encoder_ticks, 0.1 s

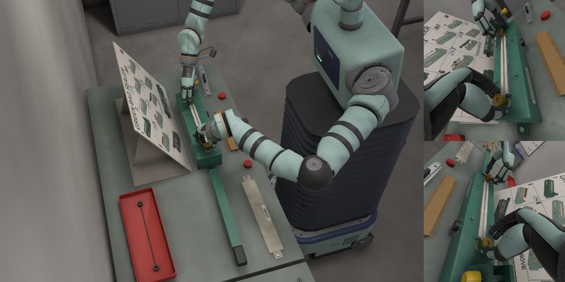R joints 128 50 -147 101 27 17 74, 528 -146 97, 0 0 -100, 47 88 0, 26, tips 13 20 105, 18 58 105, 3 59 105. L joints 74 54 -66 101 93 -59 21, 527 75 88, 0 0 -100, -52 85 0, 26, tips 13 -20 104, 18 -59 105, 3 -59 105. Torso joints 213. Base. Camera 744 1012 1245, -16 -63 -76, -96 27 -3
3504,2613,372,3199,2361,2243,2891,26,13,20,105,18,58,105,3,59,105,2896,2657,1298,3202,3105,1377,2286,26,13,-20,104,18,-59,105,3,-59,105,213,0,0,2048

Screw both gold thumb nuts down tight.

3436,2621,444,3089,2064,2468,2855,26,13,21,105,18,58,105,3,58,105,2901,2648,1280,3270,2909,1287,2696,26,13,-20,104,17,-59,105,3,-59,105,214,0,0,2048
